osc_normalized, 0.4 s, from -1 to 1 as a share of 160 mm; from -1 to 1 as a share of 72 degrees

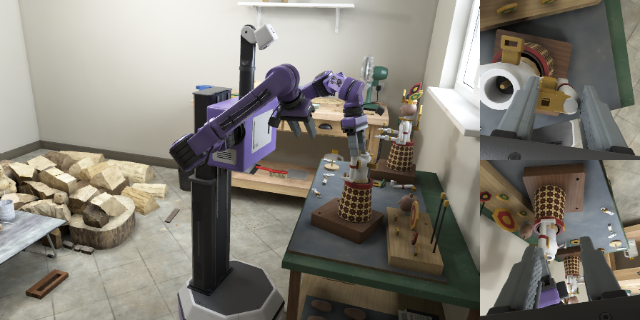R 405 -307 435, 20 56 -81, -98 18 -11, 41. L 534 -95 338, 25 -7 -97, -24 -97 1, 43. Base. Camera 740 -1403 750, -42 84 -34, 89 46 3

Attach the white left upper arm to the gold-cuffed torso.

[0.000, 0.000, 0.000, 0.000, 0.000, 0.000, 0.12, -0.003, 0.002, -0.026, 0.000, 0.000, 0.000, 0.29, 0.000, 0.000, 0.000]
